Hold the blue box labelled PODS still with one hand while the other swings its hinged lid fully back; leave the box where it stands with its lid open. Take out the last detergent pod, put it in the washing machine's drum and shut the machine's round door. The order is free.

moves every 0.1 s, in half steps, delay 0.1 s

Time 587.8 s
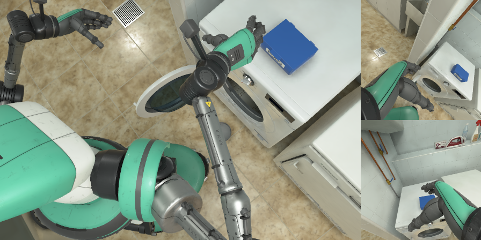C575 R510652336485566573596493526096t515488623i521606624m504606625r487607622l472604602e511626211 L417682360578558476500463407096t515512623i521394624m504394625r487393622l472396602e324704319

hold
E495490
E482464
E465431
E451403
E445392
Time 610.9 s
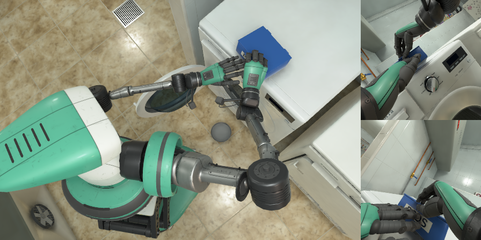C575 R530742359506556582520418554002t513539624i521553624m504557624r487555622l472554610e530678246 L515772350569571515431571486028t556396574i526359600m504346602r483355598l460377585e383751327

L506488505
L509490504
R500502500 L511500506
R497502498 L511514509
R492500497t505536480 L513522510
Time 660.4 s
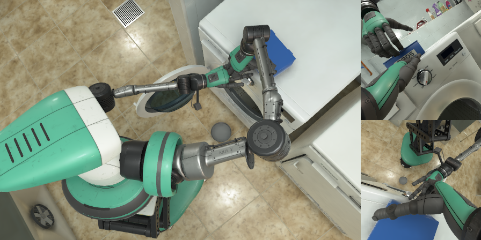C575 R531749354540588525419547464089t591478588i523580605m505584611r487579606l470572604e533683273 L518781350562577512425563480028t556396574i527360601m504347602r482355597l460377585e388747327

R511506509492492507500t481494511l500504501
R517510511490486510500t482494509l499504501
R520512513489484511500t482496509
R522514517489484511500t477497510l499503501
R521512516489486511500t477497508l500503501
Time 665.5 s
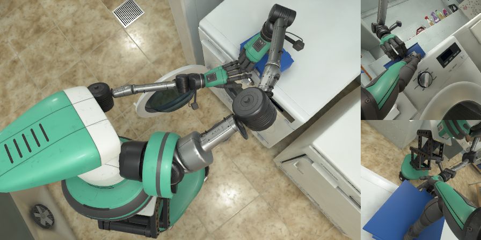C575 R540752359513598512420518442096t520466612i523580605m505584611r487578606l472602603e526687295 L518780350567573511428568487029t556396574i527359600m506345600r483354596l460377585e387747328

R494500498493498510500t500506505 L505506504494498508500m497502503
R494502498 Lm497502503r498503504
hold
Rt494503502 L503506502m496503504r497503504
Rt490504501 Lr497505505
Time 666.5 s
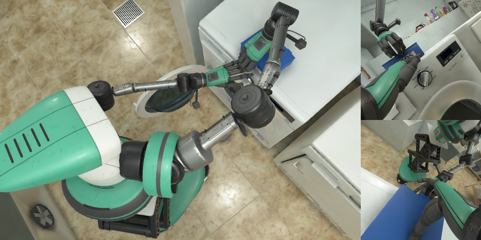C575 R540751359509599510420513442096t509467612i523580605m505584611r487579606l472602603e525687297 L519780350565576510426566485028t556396574i527359600m502347602r481357600l460377585e389745329

R494498495504498491500t555556507i499487493m500486492r501486492l499472500 L500502500
R487492490511498479500t565592487i500499500m500486492r500499500l498459484 L498502499502498501500i500496495m500501501r501498498
R483494482517500475500t538617464i500503502m500490494r500504502l498467478e520468435 L498500496m501499499r500498498
R474500478518502476500t502592461m500502502 L499502494501498498500m502498498
R469502478518500476500i500499499m500502501r500500499l500496494 L498498496501498498500
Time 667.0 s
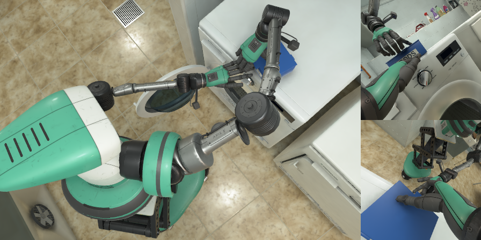C575 R538749359522596518423528442009t580549605i523576603m505569603r487574604l470561591e528683289 L518781350564576511426565485027t556396574i526360602m503349604r482356598l460377585e388746328

R467502480517500478500i500494496m500497498r500494496l500499498 L495498496501496498500
R475504483515500484500t495504498i500494496m500496497l500498498 L494500498503496500500
R483504489511500489500i500494497m500495497r500494497l499497498 L497500498
R492502494506500492500t497501500i500494497m500495496r501494497l499497498 L497500498501498498500
R497500498t496502499i500495497r501495497l500498498 L497500498501498498500
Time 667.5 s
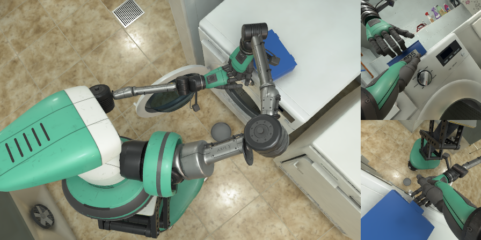C575 R532750355538587531430549448000t564596580i523572600m505568602r487570601l471556583e532682275 L518781349565575514427566484028t556396574i526360601m504347602r482355598l460377585e386749327

Rt501500500i500496497m500502501r500495496l500501500 L497500498501498498500
hold
L500500500
Rr500499500
Rt505494502l500495502
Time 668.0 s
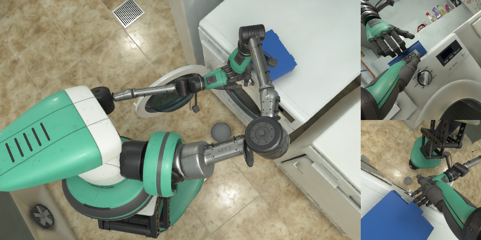C575 R531750354540586531431550449000t564596580i523566596m505568602r487563596l470556583e532682274 L517781349565574515427567483028t556396574i526360601m504347602r482355598l460377585e386752325

Rt502492504
Rt503491505l501495502
Rt524470508l501498503
Rt526468506l500500503
Rt523465506l500501504
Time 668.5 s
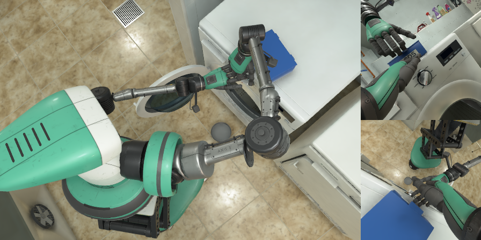C575 R531750354540586531431550449000t580577588i523566596m505568602r487563596l471551586e532682274 L517781349565574515427567483028t556396574i526360601m504347602r482355598l460377585e386752325

Rt513461505l500502504
Rt509460501l500502504
Rt502460503l500502504
Rt496465502l499502504
Rt496471500l499502503
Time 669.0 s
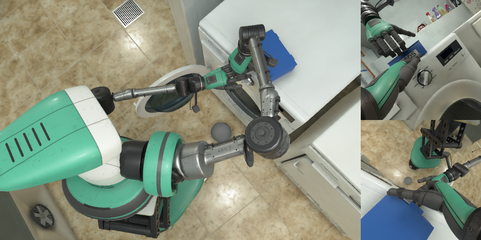C575 R531750354540586531431550449034t598518594i523566596m505568602r487563596l471554593e532682274 L517781349565574515427567483028t556396574i526360601m504347602r482355598l460377585e386752325

Rt494471497l499502503
Rt492471495l500502503
Rt489477498l500502503
R503502500499502502500t489486501l500502503 L492500494500504500500
R509504502497504500500t486493507l500503503 L483504489500508500500
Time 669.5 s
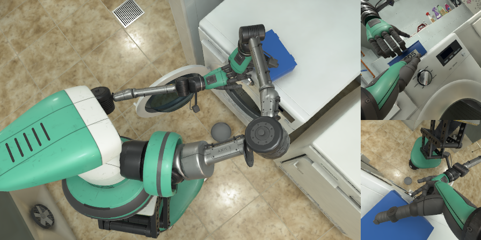C575 R531750354540586531431550449076t586476592i523566596m505568602r487563596l469557598e532682274 L517781349565574515427567484028t556396574i526360601m504347602r482355598l460377585e386752325

R512504501496508499500t482495510l498502503 L477506487500510500500
R514504501497508498500t480496510l497502502 L475506486500510500500
R516506499498508499500t482496508l496502502 L477506485500510500500
R516506499497508500500t481497507l496502502 L477506487500508500500
R512508501497506500500t478497506l496501502 L484504491500506500500
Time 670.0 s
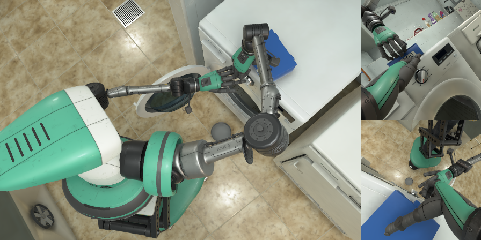C575 R535751354542587526428549452080t560472608i523566596m505568602r487563596l466560602e531681276 L511782345566574509427567490028t556396574i526359601m504347602r482355598l460377585e380750329

R509508502498504499500t479495503l497501502
R506510502t480495501l497502502
R506510502t481497501l497502501
R506510502500500500500t481498500l497502501
R504508501l497502501
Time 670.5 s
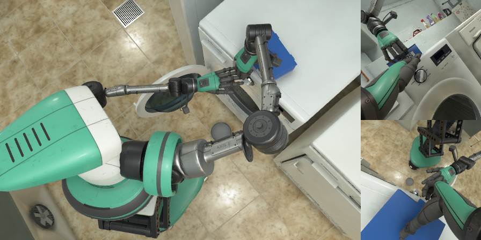C575 R537754355543587524426549453079t528473617i523566596m505568602r487563596l460563605e531682278 L510783344567574508426567491028t556396574i526359601m504347602r482355598l460377585e378750330

R502504501l497502501
Rt497496497
Rl498502501
hold
R500500500l498501501
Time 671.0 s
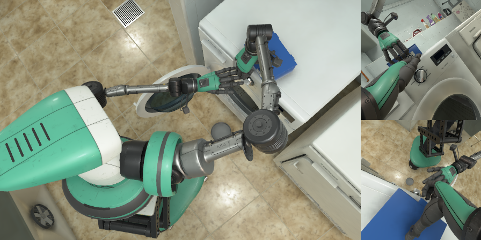C575 R538755355543587524426549453083t517469614i523566596m505568602r487563596l457566606e531682279 L510783344567574508426567491028t556396574i526359601m504347602r482355598l460377585e378750331

R506502505l498502501
R513504510499500502500
R516502512l498502501
R517500511499502502500l498502501
R517498508l498503501
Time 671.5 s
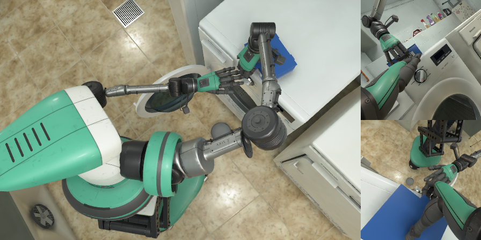C575 R540755357542588523426548453083t517469614i523566596m505568602r487563596l454569608e530682281 L510783345567574508426567491028t556396574i526359600m504347602r482355598l460377585e378750331

R514500505499500502500
R509500504
R505500504
hold
hold
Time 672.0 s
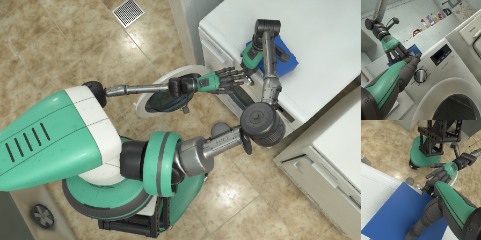C575 R543756358541588522425547453083t517469614i523566596m505568602r487563596l452572609e530683283 L510783344567574508426567491028t556396574i526359600m504347602r482355598l460377585e378750330

hold
R501496498498500503500 L500498500
R502494497496500509500 L502496501
R502494497492500514500 L505496504
R501498498491500516500 L508496503500500497500
R498500499493500512500 L510498503501500496500
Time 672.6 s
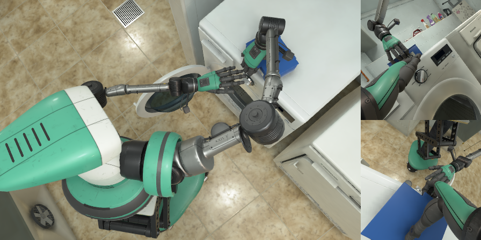C575 R543755358535592519422539451083t517469614i523566596m505568602r487563596l452572609e529683285 L511782345567574508426567491028t556396574i526359600m504347602r482355598l460377585e378749331

R494500498495500506500 L512498504501500496500
R488502493t502500500 L511496506501500496500
R483502489t504500500 L511496506
R481504488499500502500t504500500 L509498504
R481504488t504501501 L510498503
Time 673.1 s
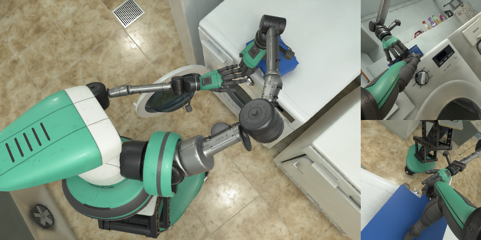C575 R540755357531594517421535450084t520468613i523566596m505568602r487563596l452572609e529684286 L514782346569572508429570491028t556396574i526359600m504347602r482355598l460377585e381750329

R487504490498502503500t504501501 L508500503
R492504494496502505500t505502501 L506500505
R496504495497500508500t503503501
R500506497497500508500t501504502 L503498502
Rt503504503
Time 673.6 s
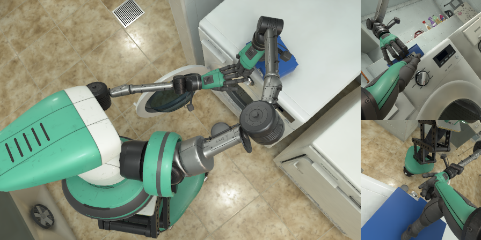C575 R538754356529594516420533450083t526469614i523566596m505568602r487563596l452572609e530684285 L515782347569572508429570491028t556396574i526359600m504347602r482355598l460377585e384749329

Rt505505503
Rt502506504
R501510496t497506503
R501510496498502503500t497505502 L500502500i500500499
R502508494502502497500t497503501 L494504495500502503500
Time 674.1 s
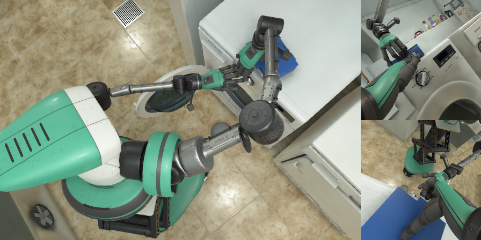C575 R538754356529594516420533450083t526469614i523566596m505568602r487563596l452572609e530684285 L515781347569572508429570491028t556396574i526359600m504347602r482355598l460377585e384748329

R501504496507504488500t504503502 L486504495499504504500i500500499
R501504496511502483500t507504503 L484504495499504504500i501496495
R501504498511502483500t504505503 L484502495499500504500
R504502501506500489500t495502501 L489500494
R510502503502500497500t494495496
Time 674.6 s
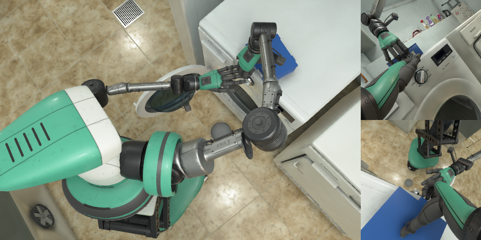C575 R539755355541589522424546454077t530475618i523566596m505568602r487563596l452572609e531683280 L512782346567574507426567492028t556396574i526360601m504347602r482355598l460377585e381747331

R515500507501500498500t498492495
R518500509t505493495
R516498509t510496497
R511498506t509499499 Li500497496
R508498503
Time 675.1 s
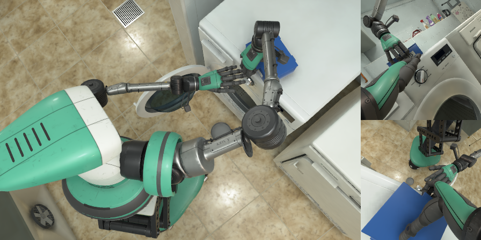C575 R543755357542588522425547454085t532467612i523566596m505568602r487563596l452572609e531683282 L512782346567574507426567492028t556396574i527360601m504347602r482355598l460377585e380747331

R504498501499500502500
R502496501496500505500t501500500
R500494500496500509500
R502494501491500516500
R502494501487502520500 L502498501
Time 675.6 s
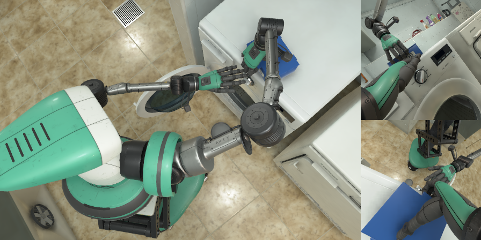C575 R543754358538591520423542453083t536469613i523566596m505568602r487563596l452572609e530683283 L512782346567574507426567492028t556396574i526360601m504347602r482355598l460377585e380747331

R502496501489502517500 L504498501
R500496500494500511500 L506498502500500497500
R498496499498500506500 L507496500501502496500
R495498496t504498498 L509496502501502496500
R488498493499500502500t507498497 L508496503501500496500
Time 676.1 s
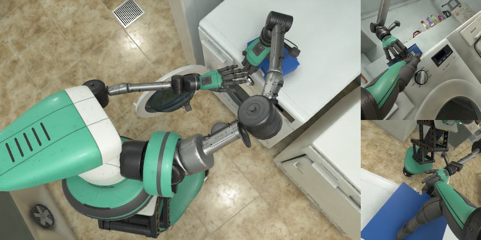C575 R543754357527595514418530451084t537468613i523566596m505568602r487563596l452572609e528685289 L513782346568573507427568493028t556396574i526360601m504347602r482355598l460377585e381747331

R484500491t508497496 L508496503
R482500491t507498497 L506496502
R483498489t504500499 L506496502
R486498492 L504498501
R489498494
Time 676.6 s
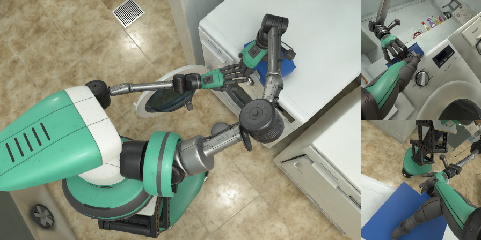C575 R539754355527595513418530451084t547468610i523566596m505568602r487563596l452572609e529684286 L515781347569572507428570493028t556396574i526359601m504347602r482355598l460377585e383747330

hold
hold
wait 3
R498496499
hold
hold
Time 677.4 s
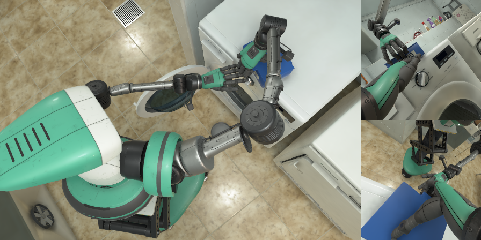C575 R538754355527595513418530451084t547468610i523566596m505568602r487563596l452572609e530684285 L515781347569572507429570493028t556396574i526359601m504347602r482355598l460377585e384747330

hold
R498500499508500486500e502488481 L499500502499500502500
R497502498515498474500 L497502500499500504500
R497502498516498472500 L496504499501500506500
R500502497514500478500 L497504498501500506500
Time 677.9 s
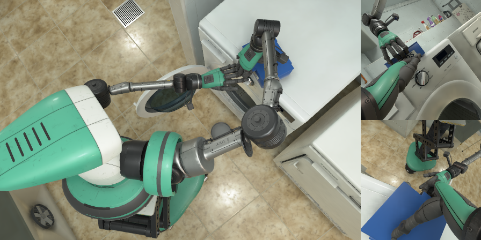C575 R538754355538591520423542453084t547468610i523566596m505568602r487563596l452572609e530682282 L515782347568573507427568492028t556396574i526359601m504347602r482355598l460377585e384746331

R503500500509500484500 L498502499
R502500501506500489500
R502500501 L500502500
R502498501
hold
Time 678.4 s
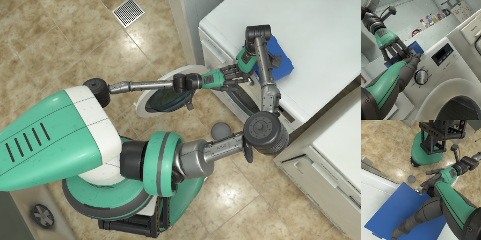C575 R539754355547585525428553456084t547468610i523566596m505568602r487563596l452572609e531682277 L515783347566574507426567493028t556396574i526359601m504347602r482355598l460377585e384745331

hold
hold
R500500500t493503504
Rt482507507
Rt482506507
Rt482504504
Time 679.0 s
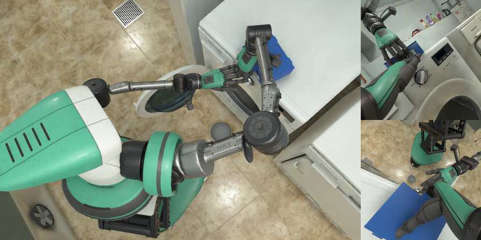C575 R539754355547585525428553456080t535472615i523566596m505568602r487563596l452572609e531682278 L515783347566574507426567493028t556396574i526359600m504347602r482355598l460377585e384745331

Rt484502502
hold
hold
hold
hold
R501498498499500504500 L503498500
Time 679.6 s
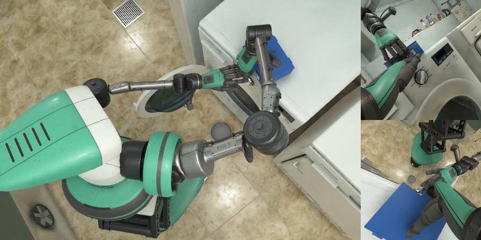C575 R539754355547585525428553456076t516476618i523566596m505568602r487563596l452572609e531682278 L515783347566574507426567493028t556396574i526359600m504347602r482355598l460377585e384745331

R501498498496500509500 L506496502500502497500
R501498498492502514500 L509494502
R503500500491502516500 L509494504
R503500500492502514500 L509494502
R501498498494502511500 L509496502501502498500
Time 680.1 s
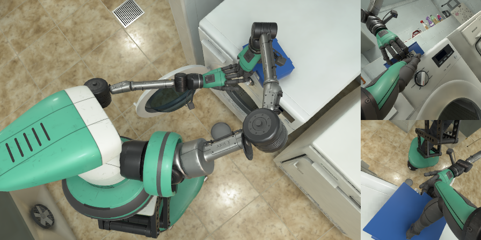C575 R539754355539590521423544454076t516476618i523566596m505568602r487563596l452572609e531682280 L516782348567574506427568493028t556396574i526359600m504347602r482355598l460377585e386744331

L504496501
R500500500
R500500500499500502500t500502500
Rt501503501
Rt501506503
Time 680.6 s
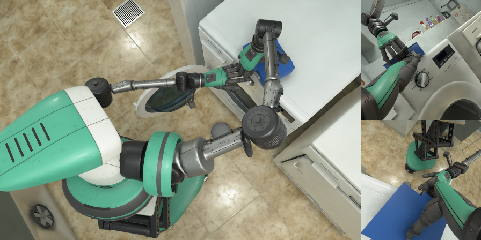C575 R540754355535592518421540454077t516475618i523566596m505568602r487563597l452572609e530683282 L517781348568573506427568494028t556396574i526359600m504347602r482355598l460377585e387743331

Rt503512505
hold
Rt501504502l507501501
Rt500513505
Rt496515505l506501501
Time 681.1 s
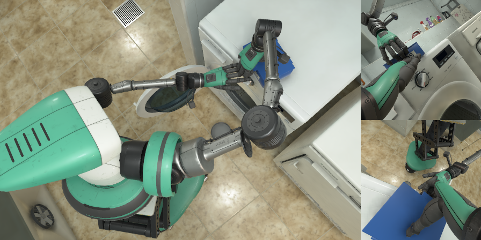C575 R540753355536591518421540454074t517478619i523567597m505568602r487564597l453572609e530683281 L517781348568573506427568494028t556396574i526359600m504347602r482355598l460377585e387743331

Rt492516505l506502500
Rt489515504l505503500 Li500500499
Rt488515504l505503500
Rt489515504l505503500 L500500500i500500499
Rt493514504l506502500 Li501496495
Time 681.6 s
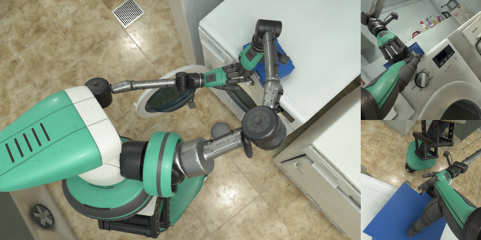C575 R540753355536591518421541454073t512480620i523567597m505568602r487564597l464576610e531683281 L517781348568573506427568494027t556396574i526361602m504347602r482355598l460377585e387743331

hold
hold
R500502500493498510500 L503498502499500502500
R500502500489498517500 L508498503498500503500
R500500500487498520500 L510498503497500508500i500497496
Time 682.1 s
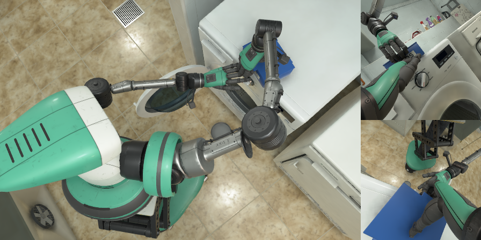C575 R540753355535592518420540454073t510480619i523567597m505568602r487564597l469578610e530683282 L517781348568573506427568494028t556396574i527360601m504347602r482355598l460377585e387743331

R498498499487498520500 L509500502496500509500
R497500500491498516500t507515506l503501499
Rt510517507
Rt512518508 L504504501m499502502r499502503
Lr499503503
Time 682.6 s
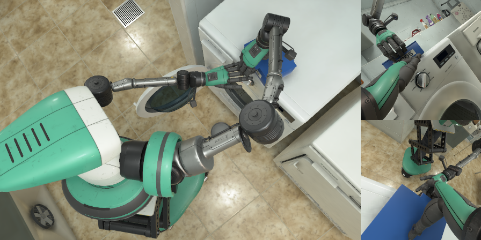C575 R540752355527595513417530452077t512476618i523567598m505568602r487564598l472578609e529683285 L518780349566575505425566493029t556396574i526360601m505345600r483353595l460377585e389740332

Rt507518507 Lm498503503
Rt501520508 L501502498499500504500r499503503
R501504496496502505500 L501500498m498503504r498503503
R502504497499502502500 L501498498499500502500
R502504497500500500500 L498496499500500500500
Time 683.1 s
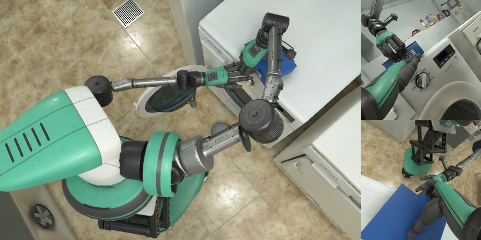C575 R540752355527595513418530452077t513475618i523567598m505568602r487564598l472579609e529683286 L519780349566575505425566493028t556396574i526360601m505346601r483356598l460377585e389740332

R502506497500500500500 L498496499501500498500r499502502
R504504498t499518507 L498494499m500500499r500499499
R504504498499502502500t498518506 L498494496501500498500m501499498r501498498
R502504497499502502500t497517506 L500496497501500498500m501498498
Rt497515505 L498498499
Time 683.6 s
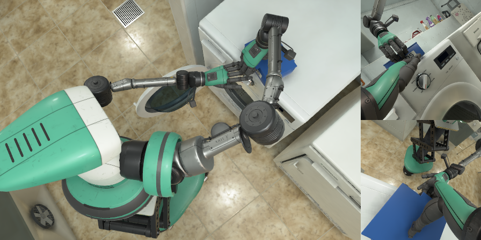C575 R541751356530594515419534453073t512479619i523567597m505568602r487564597l472579609e530683284 L518779348567574506427568494027t556396574i526360601m504348603r482356598l460377585e388741332

R500506497498500503500t499514505 L500498500
Rt501513505
hold
R501504498
L504500501
L508502503
